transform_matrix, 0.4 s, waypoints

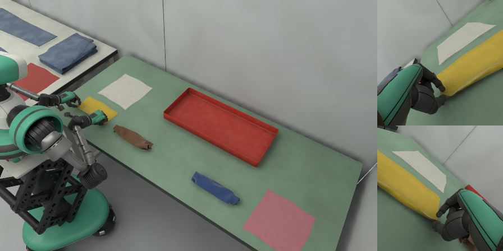R 407 -96 21, 34 -2 -94, 94 1 34, 3, tips 15 34 123, 16 59 125, 7 44 71, -10 40 62, -22 40 55. L 414 129 21, 33 -3 -94, -94 0 -33, 0, tips 12 -38 123, 18 -58 125, 6 -44 71, -10 -41 63, -21 -40 56. Base. Camera -229 -1110 1274, 55 36 -76, 57 -82 3
right matrix: -0.005 0.939 0.344 0.407 1.000 0.015 -0.025 -0.096 -0.028 0.344 -0.939 0.021; gripper: 0.003; thumb: 0.015 0.034 0.123; index: 0.016 0.059 0.125; middle: 0.007 0.044 0.071; ring: -0.010 0.040 0.062; little: -0.022 0.040 0.055
left matrix: -0.009 -0.944 0.329 0.414 -1.000 -0.001 -0.028 0.129 0.027 -0.329 -0.944 0.021; gripper: 0.000; thumb: 0.012 -0.038 0.123; index: 0.018 -0.058 0.125; middle: 0.006 -0.044 0.071; ring: -0.010 -0.041 0.063; little: -0.021 -0.040 0.056
base: 0.000 0.000 0.000

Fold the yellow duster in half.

right matrix: -0.005 0.939 0.344 0.402 1.000 0.015 -0.027 -0.096 -0.031 0.343 -0.939 0.021; gripper: 0.016; thumb: 0.015 0.024 0.125; index: 0.015 0.068 0.125; middle: 0.006 0.043 0.074; ring: -0.010 0.040 0.066; little: -0.021 0.039 0.058
left matrix: -0.009 -0.944 0.329 0.409 -1.000 -0.001 -0.028 0.129 0.027 -0.329 -0.944 0.021; gripper: 0.017; thumb: 0.016 -0.025 0.124; index: 0.014 -0.069 0.126; middle: 0.006 -0.044 0.074; ring: -0.010 -0.041 0.065; little: -0.022 -0.040 0.058
